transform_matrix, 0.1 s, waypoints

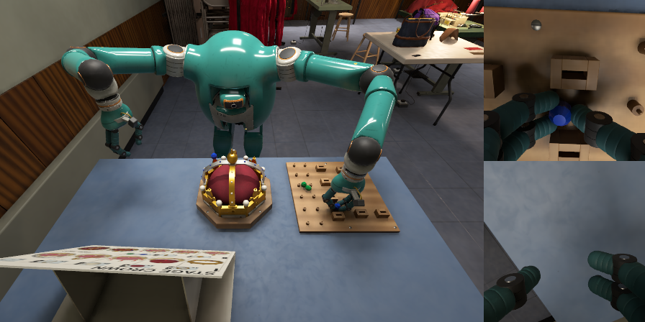R 495 -270 972, -1 0 -100, 94 -34 -1, 40, tips 0 -29 145, 12 28 146, -12 28 146. L 554 403 828, -1 0 -100, 10 -99 -1, 9, tips 0 13 144, 12 -13 146, -12 -13 147. Base. Camera 988 157 1421, -71 -10 -70, -12 99 -2
right matrix: 0.343 0.939 -0.008 0.495 0.939 -0.343 -0.003 -0.270 -0.005 -0.006 -1.000 0.972; gripper: 0.040; thumb: 0.000 -0.029 0.145; index: 0.012 0.028 0.146; middle: -0.012 0.028 0.146
left matrix: 0.995 0.102 -0.008 0.554 0.102 -0.995 0.005 0.403 -0.007 -0.005 -1.000 0.828; gripper: 0.009; thumb: 0.000 0.013 0.144; index: 0.012 -0.013 0.146; middle: -0.012 -0.013 0.147
base: 0.000 0.000 0.000

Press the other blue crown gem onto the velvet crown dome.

right matrix: 0.343 0.939 -0.008 0.494 0.939 -0.343 -0.003 -0.270 -0.005 -0.006 -1.000 0.972
left matrix: 0.995 0.099 -0.007 0.554 0.099 -0.995 0.006 0.403 -0.006 -0.007 -1.000 0.828; gripper: 0.000; thumb: 0.000 0.004 0.141; index: 0.012 -0.007 0.144; middle: -0.012 -0.005 0.144
base: 0.000 -0.001 0.000
